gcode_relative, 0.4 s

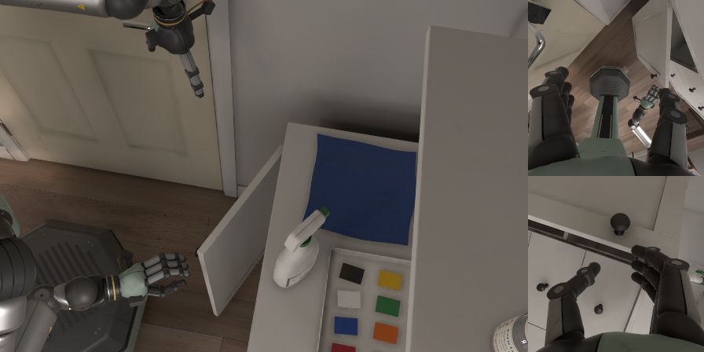R 352 -314 698, 91 -34 -23, 32 23 92, 45, tips 0 -33 144, 23 30 147, 0 30 147, -23 31 146. L 563 -44 1082, 0 0 -100, 0 -100 0, 126, tips 0 76 145, 23 -74 147, 0 -74 147, -23 -74 147. Camera 281 -706 2060, 26 33 -91, 82 -58 3

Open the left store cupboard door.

T1 G91 G1 X20.9 Y-66.7 Z-37.8 A-6.6 B0.7 C10.5 S45.8
T2 G91 G1 X0.1 Y0.0 Z0.0
